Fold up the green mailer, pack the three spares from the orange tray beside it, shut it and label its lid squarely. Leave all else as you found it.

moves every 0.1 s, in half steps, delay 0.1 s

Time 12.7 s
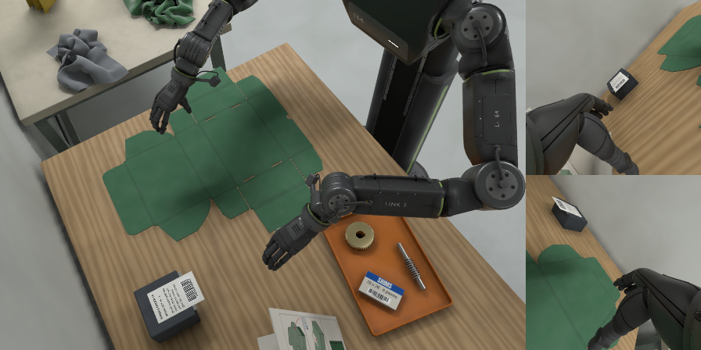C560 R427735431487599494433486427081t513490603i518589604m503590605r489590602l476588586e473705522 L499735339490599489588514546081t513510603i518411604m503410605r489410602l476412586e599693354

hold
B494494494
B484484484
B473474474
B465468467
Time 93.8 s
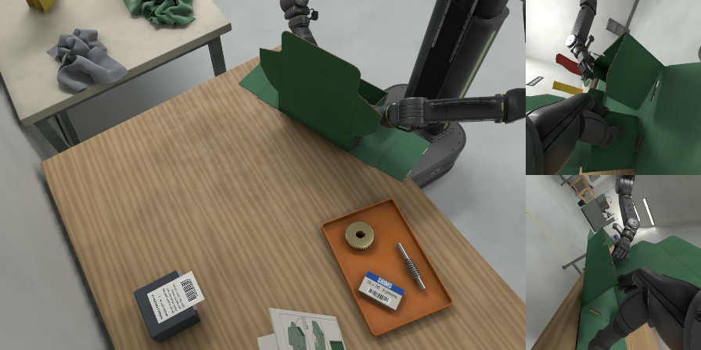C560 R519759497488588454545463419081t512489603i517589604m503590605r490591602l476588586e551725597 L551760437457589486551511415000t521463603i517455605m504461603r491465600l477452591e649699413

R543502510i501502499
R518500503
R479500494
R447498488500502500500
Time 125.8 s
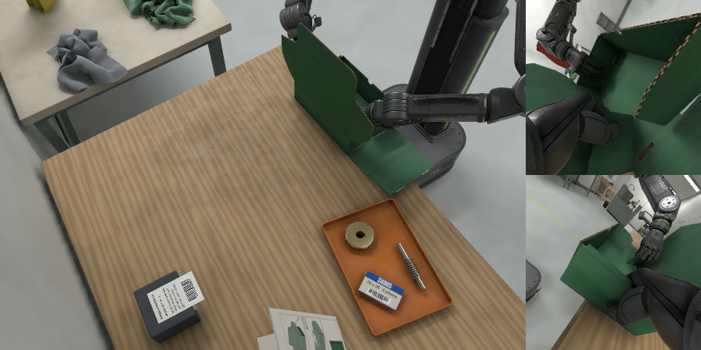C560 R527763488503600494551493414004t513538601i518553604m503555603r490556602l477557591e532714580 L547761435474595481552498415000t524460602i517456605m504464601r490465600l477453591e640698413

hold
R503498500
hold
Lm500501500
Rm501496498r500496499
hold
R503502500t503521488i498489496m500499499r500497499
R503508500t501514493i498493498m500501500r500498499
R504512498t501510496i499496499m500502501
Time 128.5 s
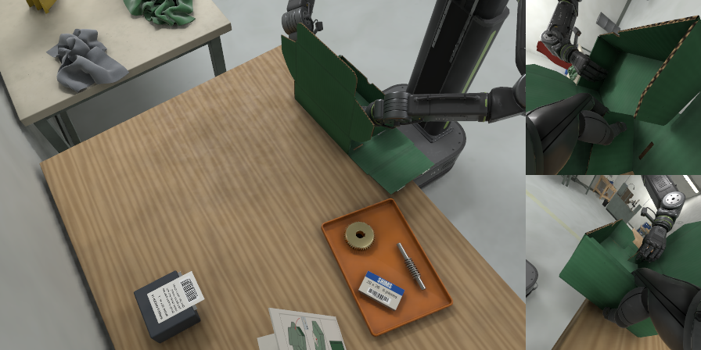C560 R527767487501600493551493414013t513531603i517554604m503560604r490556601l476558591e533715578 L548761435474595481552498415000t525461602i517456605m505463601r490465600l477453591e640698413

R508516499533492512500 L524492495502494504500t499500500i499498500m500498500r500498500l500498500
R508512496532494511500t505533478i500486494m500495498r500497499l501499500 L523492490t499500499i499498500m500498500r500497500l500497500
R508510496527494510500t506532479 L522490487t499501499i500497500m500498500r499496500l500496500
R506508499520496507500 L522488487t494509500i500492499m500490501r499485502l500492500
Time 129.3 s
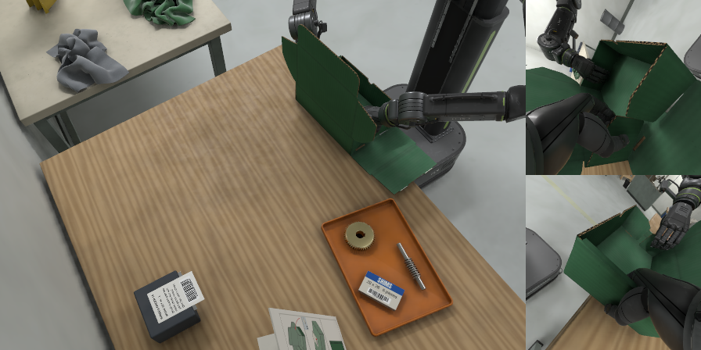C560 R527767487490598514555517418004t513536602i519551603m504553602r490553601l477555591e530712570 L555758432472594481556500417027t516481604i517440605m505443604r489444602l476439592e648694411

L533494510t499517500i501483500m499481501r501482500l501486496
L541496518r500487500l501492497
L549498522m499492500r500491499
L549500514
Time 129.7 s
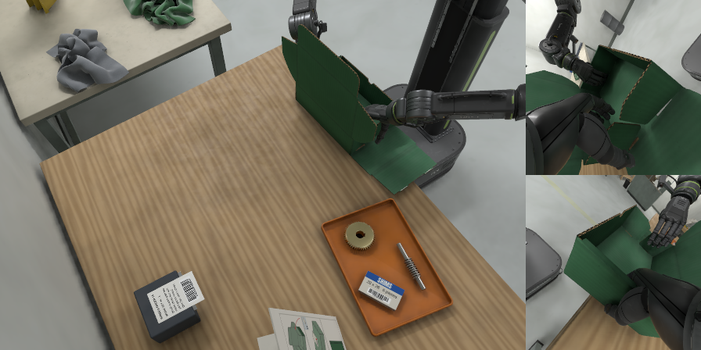C560 R527767487490598514555517418004t513536602i519551603m504553603r490553601l477555591e530712570 L560757433472594481556500417070t513502604i518418605m504420606r489420603l477419589e653692411

L546500499l500499499
L538500486
L531498476l500499500
L525498474l500501501
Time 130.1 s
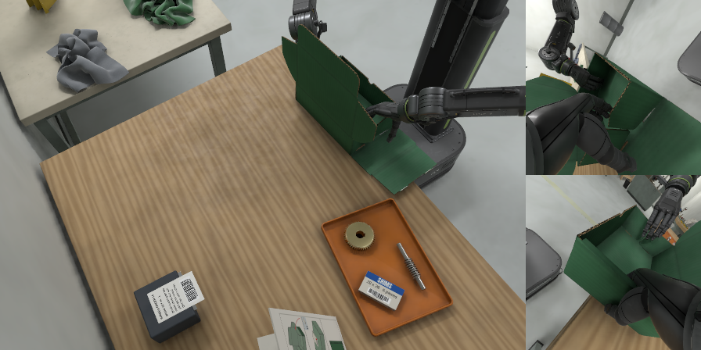C560 R527767487490598514555517418004t513536603i519551603m504553603r490553601l477555591e530712570 L567757434471594481556500417075t513504604i518417605m503417606r489416602l477418588e659689410

L519496474l500501501
L513490482l500499500
L509480492
L510462500
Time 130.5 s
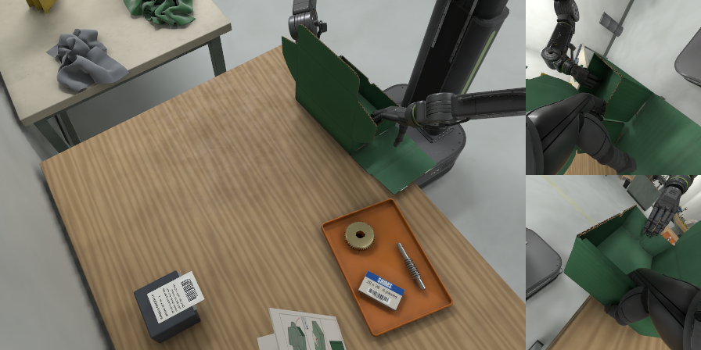C560 R527767487490598514555517418004t513536603i519551603m504553603r490553601l477555591e530712570 L571756430472594481556500417075t513504604i518417605m503417606r489416602l477417589e662686410

L514448508l500499500
L514444511500496503500
L512448511502492507500
L503460510505484514500
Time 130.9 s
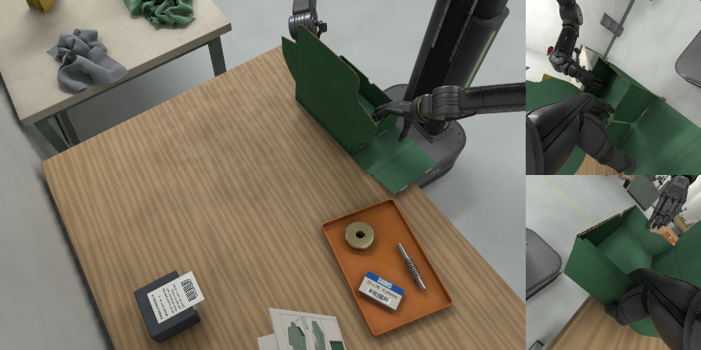C560 R527767487490598514555517418004t513536603i519551603m504553603r490553601l477555591e530712570 L572751430472594481556500417075t513504604i518417605m503417606r489416602l477417588e665682410

L495470506507476520500
L488480506511468526500
L485486504513466530500
L485492504513464530500
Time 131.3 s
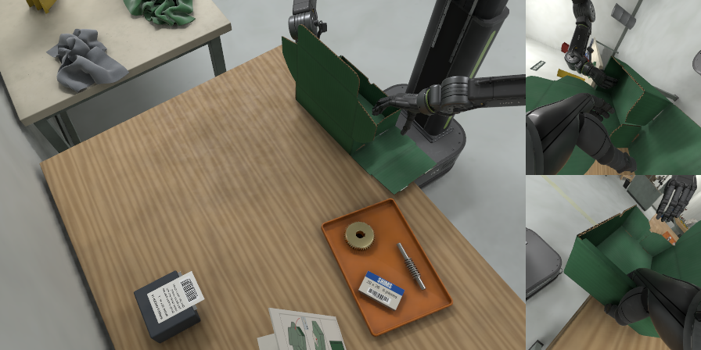C560 R527767487490598514555517418004t513536603i519551603m504553603r490553601l477555591e530712570 L572744431465592480565509425075t513504604i518417605m503417606r489416602l477417588e669678410

L486494505513466532500
L495498506516468532500
L504504508519472532500
L518512506520476530500
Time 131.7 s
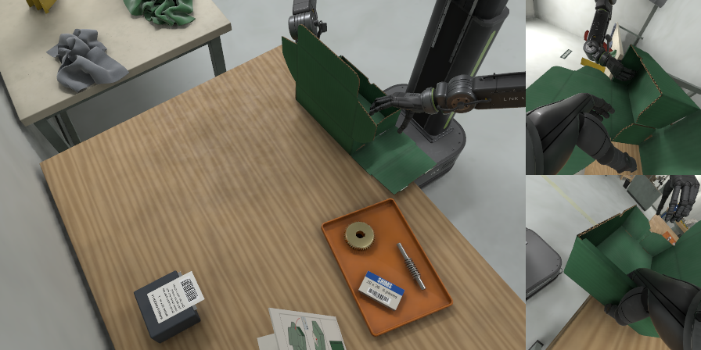C560 R527767487490598514555517418004t513536603i519551603m504553603r490553601l477555591e530712570 L569743431454586478576526440075t513504604i518417605m503417606r489416602l477417588e672680412

L534520501522476531500
L558532496524478531500
L582544491529480532500e596568605
L601554488530484533500
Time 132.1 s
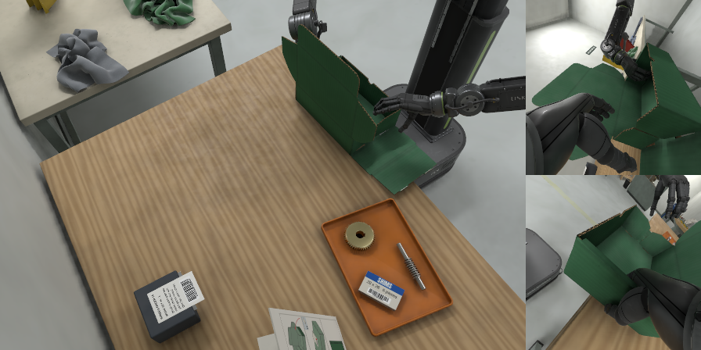C560 R527767487490598514555517418004t513536603i519551603m504553603r490553601l477555591e530712570 L572745432442579483576546455075t513504604i518417605m503417606r489416602l477417588e683691422

L616564489532490531500
L623572490533492530500
L624578488533494530500
L618588486534494528500
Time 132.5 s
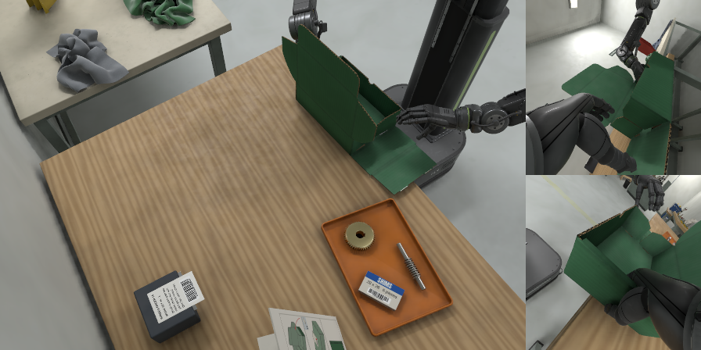C560 R527767487490598514555517418004t513536602i519552603m504553603r490553601l477555591e530712570 L589754431429570492569566470075t513504604i518417605m503417606r489416602l477417588e696698437

L607598481532490527500
L584606475529486522500
L558612469525482514500
L535610466521482508500
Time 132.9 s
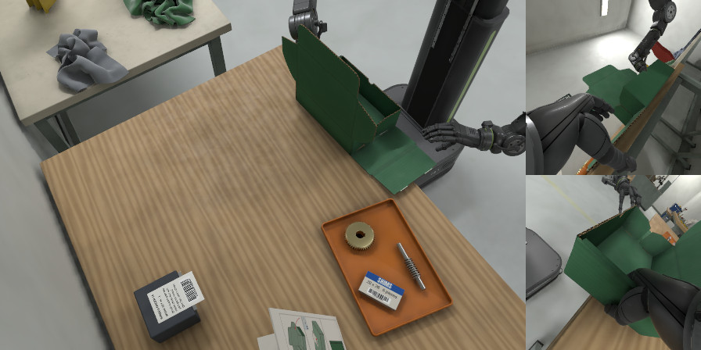C560 R527767487490598514555517418004t513536603i519552603m504553603r490553601l477555591e530712570 L607768428419559500558580486075t513504604i518417605m503417606r489416602l477417588e697705446

L518604466516482505500
L506578475512484501500
Rt504532478m500496498r500497499l500499500 L501546486
hold
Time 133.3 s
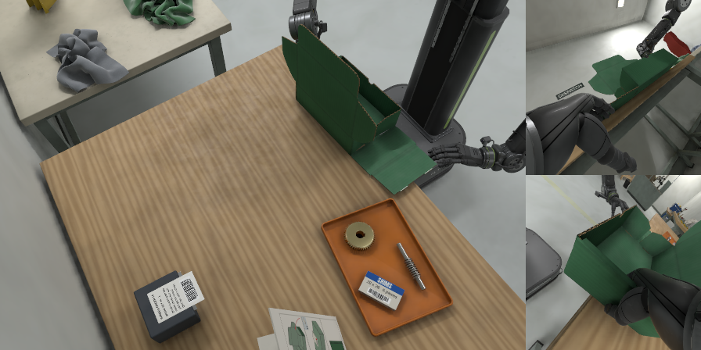C560 R527767486490598514555517418004t513536603i519552603m504553603r490553601l477555591e530712570 L612784423416555499555584500075t513504604i518417605m503417606r489416602l477417588e687718450

L498506499
hold
hold
hold
L500500500
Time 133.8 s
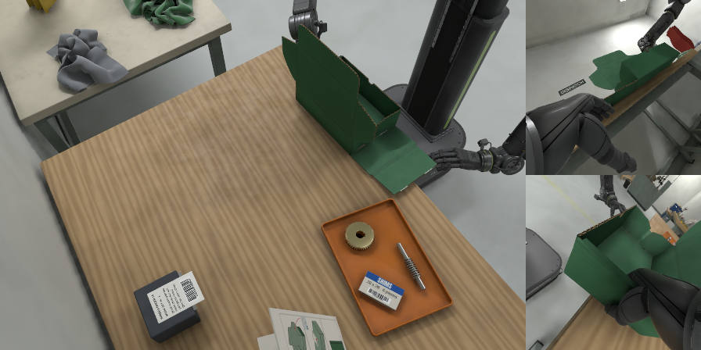C560 R527767487490598514555517418004t513536602i519552603m504553602r490553601l477554591e530712570 L612787422417556497556583502075t513504604i518417605m503417606r489416602l477417588e685720451

hold
L500500503
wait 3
R505512504 L476498482
R505514504 L455494466
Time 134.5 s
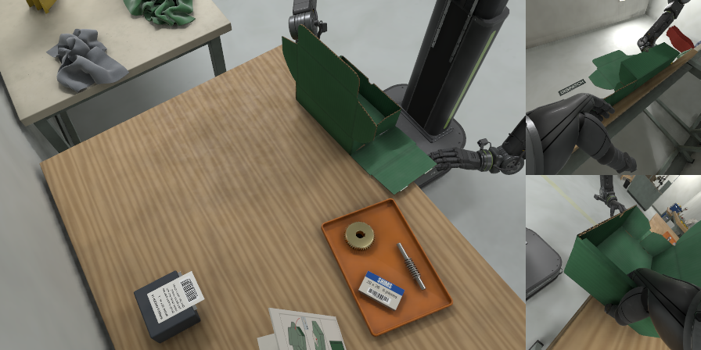C560 R527767487490598514555517418004t513536602i519552603m504553602r490553601l477554591e530712570 L611787422417556497556583502075t513504604i518417605m503417606r489416602l477417588e685720451

L446482459
L455466464500502500500
L469432474500506500500
L480400487500512500500
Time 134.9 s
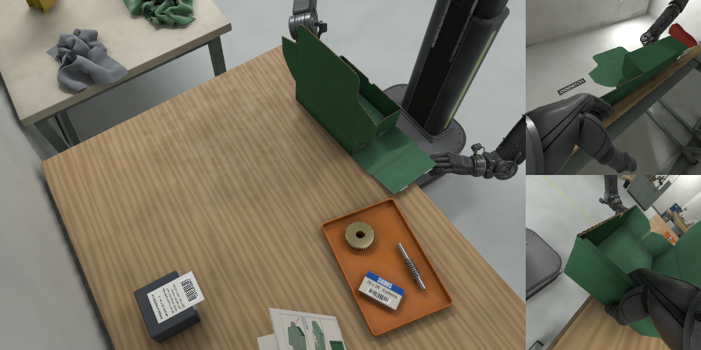C560 R527767486490598514555517418004t513536602i519551603m504553602r490553601l477554591e530712570 L604785417417556497556583502075t513504604i518417605m503417606r489416602l477417588e681721447

L480380503500520500500
L475376516500528500500
Ri498484494m500497499r501497500 L467382528499534502500m500499499
L458390536500536503500
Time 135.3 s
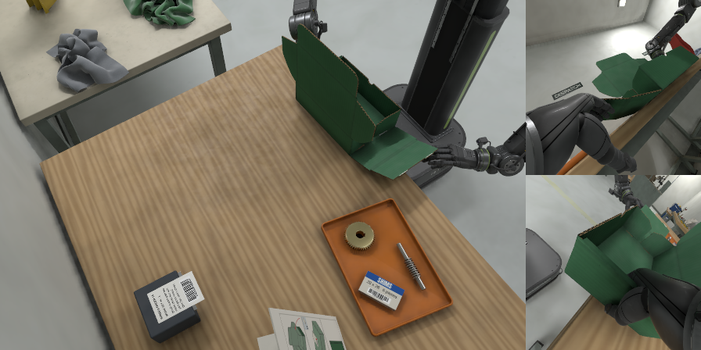C560 R527767486490598514555517418004t513536602i519552603m504553602r490553601l477554591e530712570 L601768416418556505556583497074t513504604i518417605m503417606r489416602l477417588e689709440

L453406542500538503500m501499499
L451420548502538501500i500498500
L448436553500538500500
L445452556500536500500i500497499
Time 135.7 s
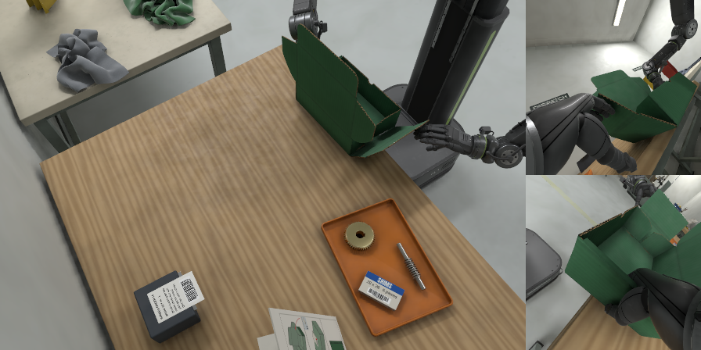C560 R527767487490599514555517418004t513536602i517552603m504553602r490553601l477554591e530712570 L594752422420556522554583485074t513504604i518419606m504417605r489416602l477417588e690699431

L444466555500534500500i500497499
Ri499485495m501497500r500496499 L445476554500532500500
L446488552500530500500i500497500m499500501
L449496552500528500500
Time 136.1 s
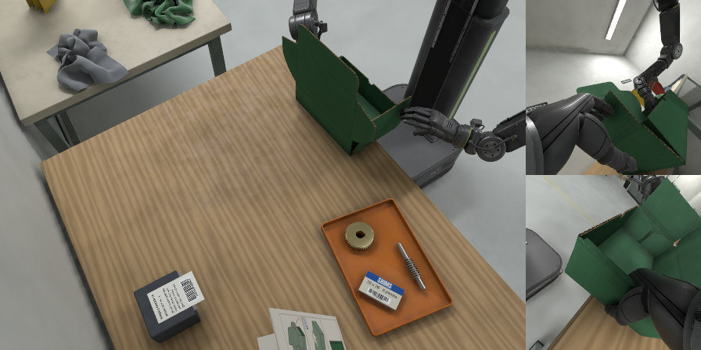C560 R527767487490598514555517418004t513536602i517552603m504553602r490553601l477554591e530712570 L585746432426556537550583475075t513504604i517417605m504417605r489416602l477417588e684698426

L450504550500526500500
L455506546500524500500
L468506533500518500500i501499499
hold
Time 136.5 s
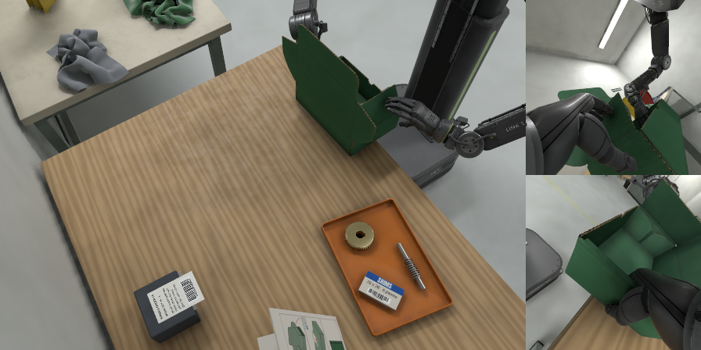C560 R527767487490598514555518418004t512536602i515552603m504553603r490553601l477554591e530712570 L577746440432556548546583468076t513504604i517416606m503417606r489416602l477417588e676703424

Li501500499
hold
Li501500500
hold
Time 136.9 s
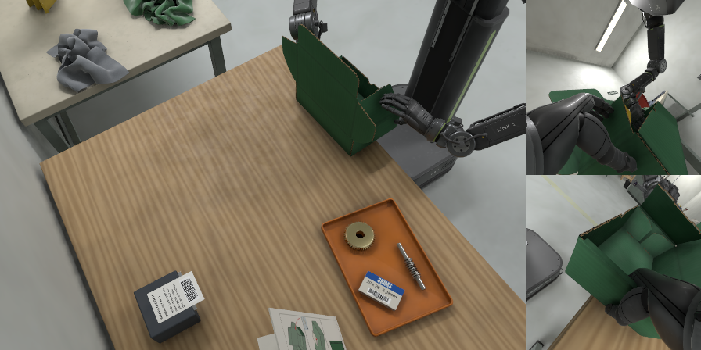C560 R527767487490598514555517418004t512536602i515552603m504553603r490553601l477554591e530712570 L575746442434556551544583466075t513504604i517416604m503417606r489416602l477417588e674704424

L499502502495504494500t500493501i501508501m500504500r500506500l500502501
L496506502485510484500
L495510504478516473500m500504500r500506500l500502501
L495510504471518468500t500496500i500507501m500504500r500506500l500502501
L496512502468518466500i500507501m500505500r500506500l500503501
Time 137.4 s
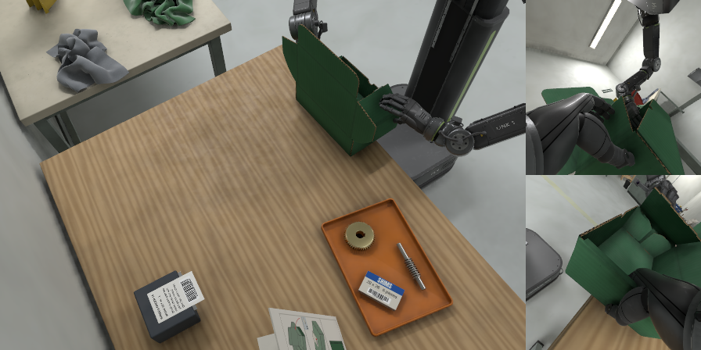C560 R528767487490598514555517418004t512536602i515552603m504553603r490553601l477554591e530712570 L574747442441563550548578460066t513498605i518420605m503420606r490422602l477418589e672702422

L497512500465518466500t500498499i500506500r500506500l500503501
L498514499465520466500t499497500m500505500r500506500l500503501
L498516496464520468500t499496500i500505500r500505500l500506502
L498518496466518469500t500495500i500506500m501505500r500505500l500509501
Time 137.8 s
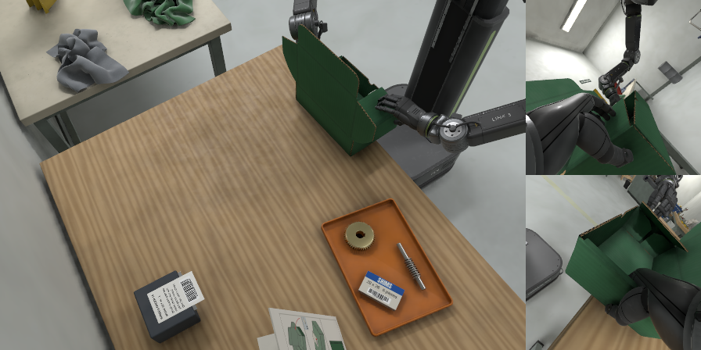C560 R528767487490598514555517418004t512536602i515552603m504553603r490553601l477554591e530712570 L574750443459581543556559442058t513495604i518425605m503423605r490430602l477422590e668695416

L497518498464516471500r500505500
L497520498466512472500t500496500i500505500m500505500l500504500
L493520500468508473500t500496500i500499500m500505500r500499500l500505500
L492522501470504477500t500496500i500498500m500505500l500505500
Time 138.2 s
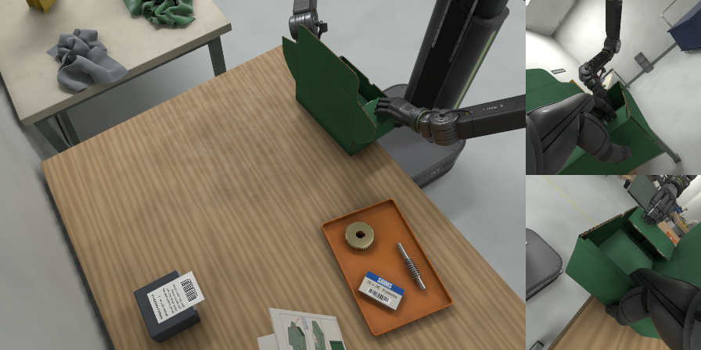C560 R528767487490598514555517418004t512536602i515552603m504553603r490553601l477554591e530712570 L574753442477593529558537427048t513490605i518430605m504428605r489434602l477431592e663692413

L492524501470502477500t500496500m500501500l500505500
L490524503471500478500t500496500l500505500
L490522503474500481500t500496500l500505500
L490520503478500483500t500496500m500501500l500505500
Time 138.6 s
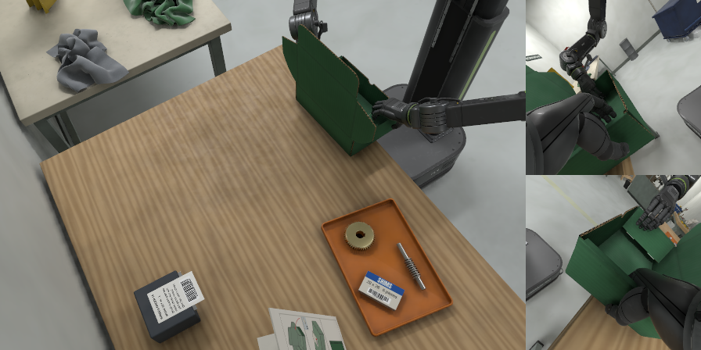C560 R528767487490598514555517418004t512536602i515552603m504553603r490553601l477554591e530712570 L574757441490599513560516421044t513485605i518429605m504429605r489432602l477438592e658691411

L490518503479500484500t500496500l500499500
Rt504531479m499496498r500495498 L493518502481500486500t500496500l500499500
L494516501484500488500t500496500
L494512501489500492500t500501500i500501500l500496500
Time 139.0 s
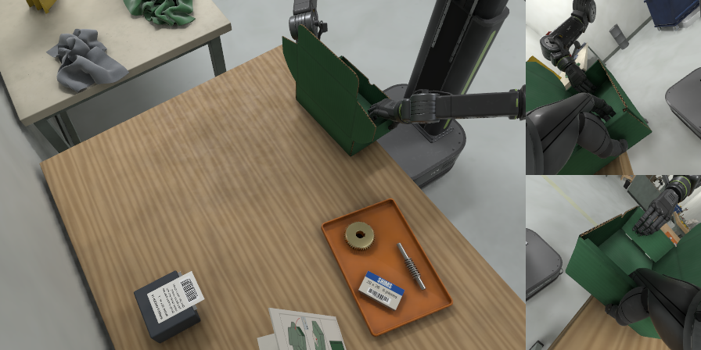C560 R528767487490598514555517418004t512536602i515552603m504553603r490553601l477554591e530712570 L572760441499600501560501420039t513481605i518428605m504430605r489432602l477438592e654692411

L497510500t500494498i500505500m500503499r500501500l500495500
L500508500m500502500
L500508500t500493498m500502500l500499500
L502506501t500493499i500503500m500502500r500502500
